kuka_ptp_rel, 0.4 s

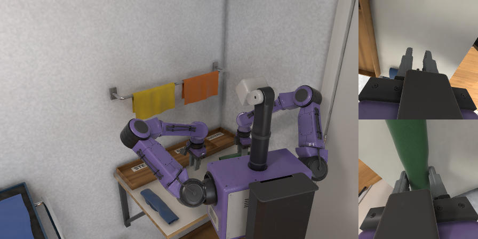R joints 146 17 26 108 -20 -60 -32, 478 -159 93, 0 1 -100, 100 -5 0, 42. L joints 143 38 52 127 -42 -82 25, 399 129 142, 13 5 -99, -93 -34 -14, 24. Torso joints 678. Base. Camera -752 485 1001, 87 -22 -45, -26 -97 -3

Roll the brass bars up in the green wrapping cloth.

R: PTP_REL {A1 0.30, A2 -0.37, A3 -3.84, A4 -2.25, A5 2.88, A6 0.07, A7 8.03}
R: GRIP(33.7)
L: PTP_REL {A1 -0.08, A2 -0.07, A3 -0.02, A4 0.01, A5 -0.12, A6 0.10, A7 0.04}
